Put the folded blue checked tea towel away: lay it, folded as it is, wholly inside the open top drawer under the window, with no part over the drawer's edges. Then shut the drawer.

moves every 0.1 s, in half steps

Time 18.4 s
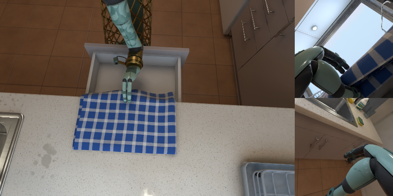C571 R386598388500600500426500433081t513490603i518589604m503590605e393547460 L485634297495553416503585553042t513496604i518442605m503442605e478580358

L501494506i500505500m500505500
L500494508i500506500m500505500
L500494508i500506500m500505500
L500494508i500506500m500505500
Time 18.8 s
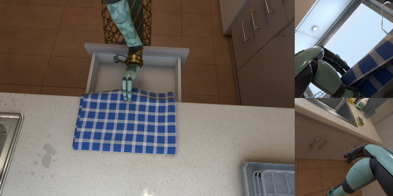C571 R386598388500600500426500433081t513490603i518589604m503590605e393547460 L485633298495553416504585553036t513496604i518448606m503447605e478579358

Li500506500m500505500
Li500506500m500505500
Li500506499m500505500
Li500507498m500505500
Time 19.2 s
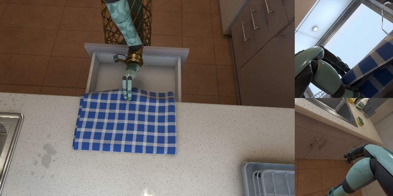C571 R386598388500600500426500433081t513490603i518589604m503590605e393547460 L485632298495553416504585553029t513496604i518455606m503454605e478578358

Li500507498m500505500
Lm500505500
Li499501500m500506500
Lt501479498i498511495m501506496
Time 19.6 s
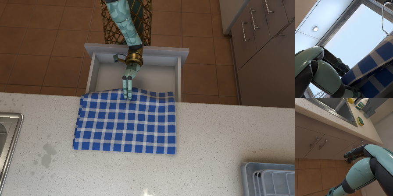C571 R386598388500600500426500433081t513490603i518589604m503590605e393547459 L485632298495553415503585553026t513496604i518458606m503458607e478578358

Lt502462492i497521489m501512492
Lt504453483i496528481m502517489
Lt504464484i496524483m501515492
Lm501511495
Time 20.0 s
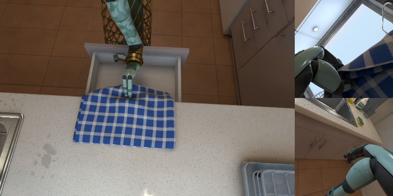C571 R386598388500600500426500433081t513490603i518589604m503590605e393547459 L485632299495553415503585553000t513477603i517465603m504466602e478578358

Lt504467484i496522484m501510494
Lt504465483
hold
Lt504465482i496522484
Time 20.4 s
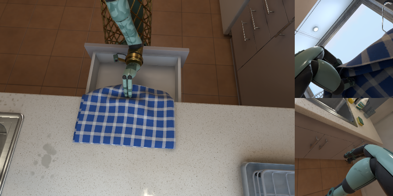C571 R386598388500600500426500433081t513490603i518589604m503590605e393547459 L485632299495553415504585553000t513476603i517465603m504466603e478578358

Lt504465482
hold
hold
hold
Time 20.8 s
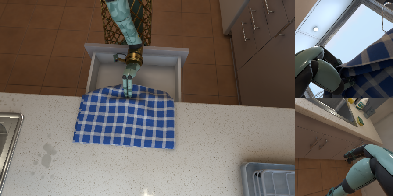C571 R386598388500600500426500433081t513490603i518589604m503590605e393547459 L485632299495553415504585553000t513476603i517464603m504466603e478578358

hold
hold
hold
hold
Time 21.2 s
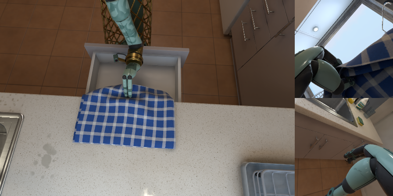C571 R386598388500600500426500433081t513490603i518589604m503590605e393547459 L485632299495553415504585553000t513476603i517464603m504466603e478578358

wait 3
Li496522485m501509494
L500504498500498500500t503471490i498513492m500503497
L501504496t500487498i500494501m500490501
L499504496t499494501i501486503m499486502
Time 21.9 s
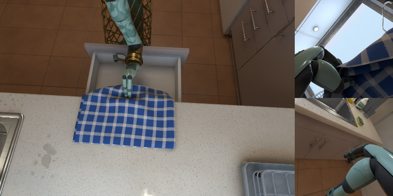C571 R386598388500600500426500433081t513490603i518589604m503590605e393547459 L485632299495553415503585553000t514474603i517462604m505462604e478578358

L499504494t499503501i500480502m499482501
L501504494t499502501i500487500m498488501
L501504494t500511501i499483498m499483500
L501506494i500492499m499489501
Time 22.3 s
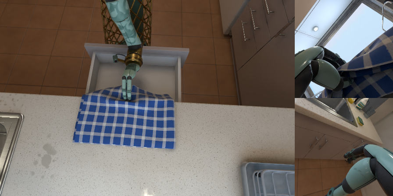C571 R386598388500600500426500433081t513490603i518589604m503590605e393547459 L485632298495553416503585553016t513473604i518444605m503445605e478579358

Lt500511500i500494500m500491500
L502498502t500506500m501498500
Lt500506500i500498501m501498501
L499498504t500505501i500496501m500497501
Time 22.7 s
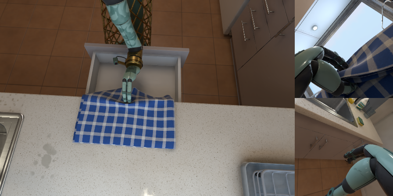C571 R386598388500600500426500433081t513490603i518589604m503590605e393546460 L485633297495553416503585553033t513483604i518438605m503437605e478579358

L500502502t500504500
L500504500t500504500i500496500m500497500
L500504498t500504500i500496500m500496500
L500504500
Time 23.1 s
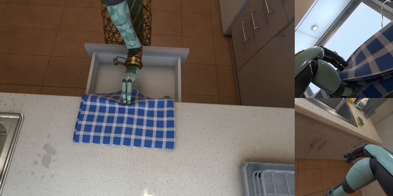C571 R386598388500600500426500433081t513490603i518589604m503590605e393547460 L485634296495553416503585553043t512488604i518433605m503433605e478580357

L500504502t500505500i500495500m500495500
L500504502t500503500i500497500
L500504500t500506500i500495500m500493500
L500504500t500503500i500497500
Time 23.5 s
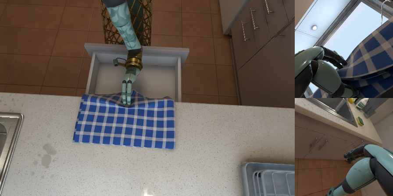C571 R386598388500600500426500433081t513490603i518589604m503590605e393547460 L485635296495553415503585553052t512493605i518428606m503428605e479582357

L500506500t500506500i500494500m500491500
L500506500
L502506500t500506500i500493499m501491499
L502506500t500505500i500493499m501495499
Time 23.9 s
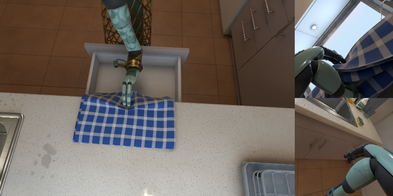C571 R386598388500600500426500433081t513490603i518589604m503590605e393547459 L485637295495553415503585553065t512498605i518422605m503419605e479583357

L500506500t500506500i500492499m500497500
L500506502t501505500i500493500
L500506502t501505500m499498501
L500508500t500504499m500497500
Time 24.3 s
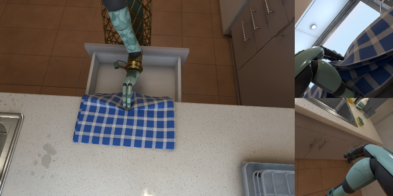C571 R386598388500600500426500433081t513490603i518589604m503590605e393547460 L485638295495553415503585553080t513505605i518412605m503415605e479585357

L500508500t500504499m500495500
L500508500t500503499i500499500m500494500
L500508500
L500506502m500498500
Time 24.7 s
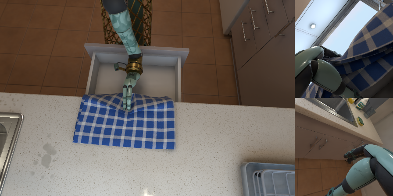C571 R386598388500600500426500433081t513490603i518589604m503590605e393547460 L485640294495553415503585553081t513509604i518411604m503409605e479587357

L500506502i500499500m500501500
L500506502t500501500m500502500
hold
Li500502501m500503500
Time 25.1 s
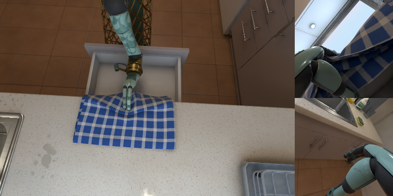C571 R386598388500600500426500433081t513490603i518589604m503590605e393547459 L485642294495553415503585553081t513511603i518409603m503408605e479588356

L502502502
Li500503501m500504501
hold
Li500504501m500505501
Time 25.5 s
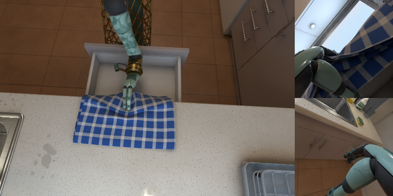C571 R386598388500600500426500433081t513490603i518589604m503590605e393547459 L485642294495553415503585553081t513511603i518409603m503408605e479588356

Li500504502
Lm500506501
Li500505502
hold
Li500505502m500506501
Li500505502
Li500505502m500506501
Lm500506501
Li500505502
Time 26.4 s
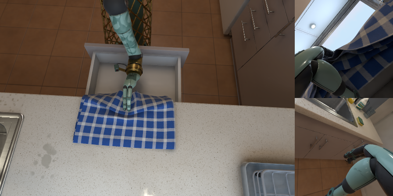C571 R386598388500600500426500433081t513490603i518589604m503590605e393547459 L485642294495553415503585552081t513511603i518411604m503410605e479588356

Lm500507501
hold
Li500505502
L499506504
hold
L502504502i500506502
hold
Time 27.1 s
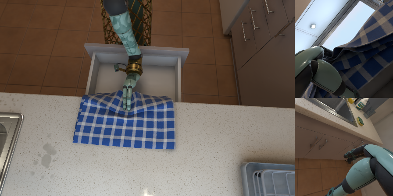C571 R386598388500600500426500433081t513490603i518589604m503590605e393547459 L485642294495552415503585552081t513511603i518410604m503409605e479589356

L500504500502500500500m501508501
L501502494
L501502488
L500504484i500506502
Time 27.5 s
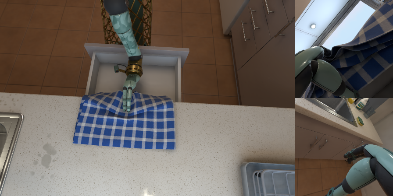C571 R386598388500600500426500433081t513490603i518589604m503590605e393547459 L485641292495552415503585552081t513511603i518412605m504411605e479589356

L501506480
L501506478
L501504480m500505501
L502504484i500504501
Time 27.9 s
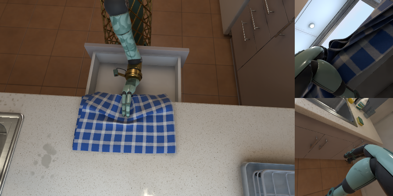C571 R386598388500600500426500433081t513490603i518589604m503590605e393547459 L485641288495552415503585552081t513511603i518412605m504412605e479590356

L500506490
L501506494
Li500503501m500504501
hold
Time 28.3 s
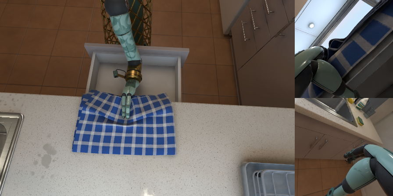C571 R386598388500600500426500433081t513490603i518589604m503590605e393547459 L484641287495552415503585552081t513511603i518413605m504412605e480591356

Li500502501
hold
Li500502501m500503501
hold
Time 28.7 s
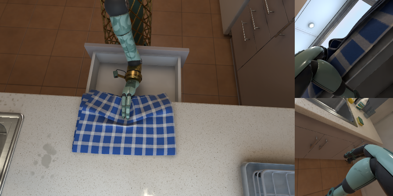C571 R386598388500600500426500433081t513490603i518589604m503590605e393547459 L485641287495552415503585552081t513511603i518411604m504411605e480591356

hold
hold
hold
hold
Lm499504501
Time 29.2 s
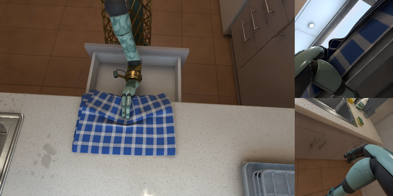C571 R386598388500600500426500433081t513490603i518589604m503590605e393547459 L485641287495552415503585552081t513511603i518411604m504410605e480591356

L502500500
L502496502504500499500i500502501
L501496504
L500498508
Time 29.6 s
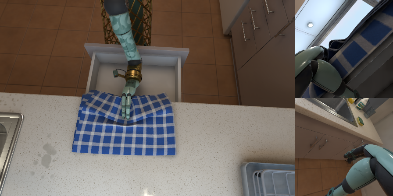C571 R386598388500600500426500433081t513490603i518589604m503590605e393547459 L485641287495553416503585553081t513511603i518412605m503411606e480589356

L501500515m500502500
L502498519
L501498523
L501498523i500501500
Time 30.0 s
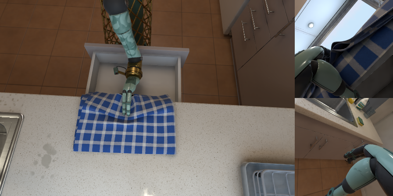C571 R386598388500600500426500433081t513490603i518589604m503590605e393547459 L485641290495554416503584554081t513511603i518412604m503411606e479588356

L500498516m500502500
L499500512
Lm500501500
hold
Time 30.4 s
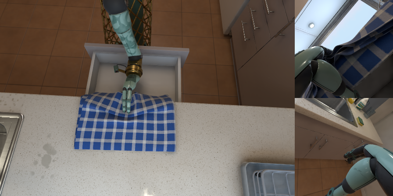C571 R386598388500600500426500433081t513490603i518589604m503590605e393547460 L485641292495554416503584554081t513511603i518411604m503411605e479587357

hold
Li499500500
hold
hold
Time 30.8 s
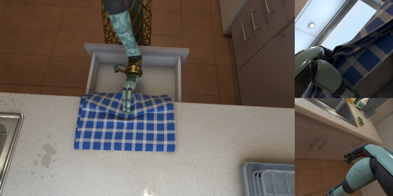C571 R386598388500600500426500433081t513490603i518589604m503590605e393547460 L485641292495554416503584554081t513511603i517411604m503411605e479587357

Li500501500
hold
Lm501501500
hold
Li501501500
Li501502501
Li500504501m500501501
L502500502i500505502
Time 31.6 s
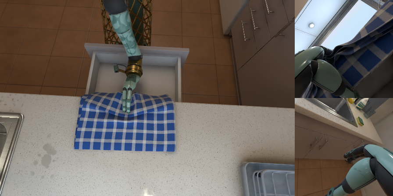C571 R386598388500600500426500433081t513490603i518589604m503590605e393547460 L485641292495554416503584554081t513511603i518412604m504410605e479587357

L502504502i500506502
L499506504i500507502
Li500508502
L500504498i500509502
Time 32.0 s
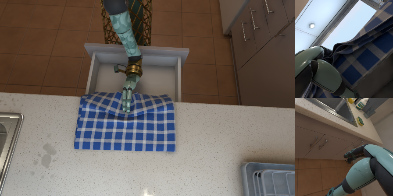C571 R386598388500600500426500433081t513490603i518589604m503590605e393547459 L485641292495553415503585553081t513511603i518412604m504410606e479588356

L500504492i500510502m499502500
L500504484i500511502
L500504473
L500506473i500512503
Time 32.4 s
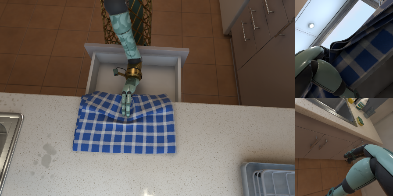C571 R386598388500600500426500433081t513490603i518589604m503590605e393547459 L484641288495553415503585553081t513511603i518414605m503411605e479590356

L502506482i500512503
L502500490
L503496497
L502496500m500499500
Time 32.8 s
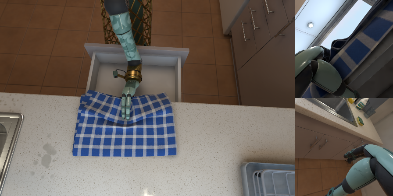C571 R386598388500600500426500433081t513490603i518589604m503590605e393547459 L485640286495553415503585553081t513512603i518416606m503412606e480590356

hold
L501500504
L500500508t500497501
L500500516t500496501i499509501
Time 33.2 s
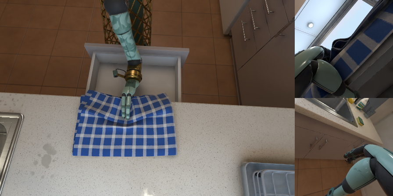C571 R386598388500600500426500433081t513490603i518589604m503590605e393547459 L485640287495553415503585553081t513511603i518417606m503411606e480589356

L502500527
L503500531t500499500
L501500531t500501500
L501502525
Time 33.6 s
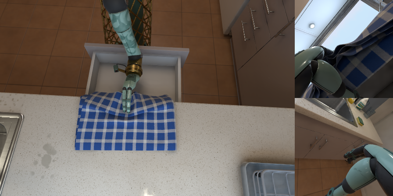C571 R386598388500600500426500433081t513490603i518589604m503590605e393547459 L485640293495553416503585553081t513510603i517418606m503411606e479587357

L500502516t500501500
L502502509
hold
L501502504
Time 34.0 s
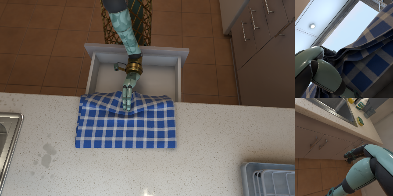C571 R386598388500600500426500433081t513490603i518589604m503590605e393547459 L485640294495553416503585553081t513510603i517418606m503411606e479586357

hold
hold
hold
hold
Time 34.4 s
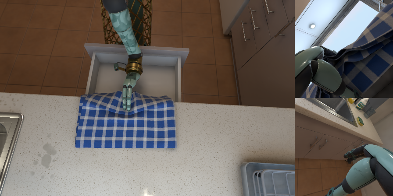C571 R386598388500600500426500433081t513490603i518589604m503590605e393547459 L485640294495553416503585553081t513510603i517417606m503411606e479586357

hold
hold
hold
hold
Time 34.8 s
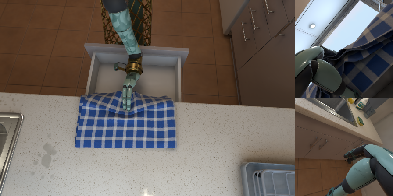C571 R386598388500600500426500433081t513490603i518589604m503590605e393547459 L485640294495553416503585553081t513510603i517417606m503411606e479586357

L502494502
L502488502
L501488504
L501488506i500505501
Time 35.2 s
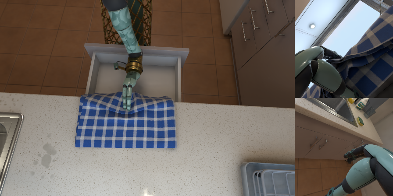C571 R386598388500600500426500433081t513490603i518589604m503590605e393547459 L485638294495554416503584554081t513510603i517423607m503411606e479584357

L500490510
L499494514
L501496523i500492499
L502496529i500487498
